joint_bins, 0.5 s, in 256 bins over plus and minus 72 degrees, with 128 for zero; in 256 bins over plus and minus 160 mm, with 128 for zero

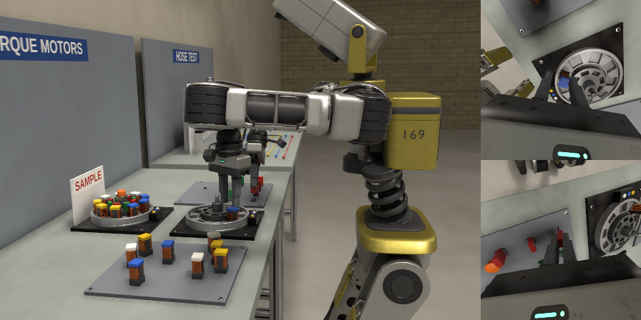R joints 88 79 -103 122 -80 61 -144, 345 -247 55, 2 40 -92, -2 92 40, 9. L joints 97 21 -103 111 -88 78 -36, 361 30 84, 0 0 -100, 83 -56 0, 33. Torso joints 436. Base. Camera 116 1102 422, 19 -96 -21, -98 -19 -2

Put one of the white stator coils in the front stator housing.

135 120 134 140 113 135 184 0 129 148 126 139 126 128 133 76 128 128 128 128
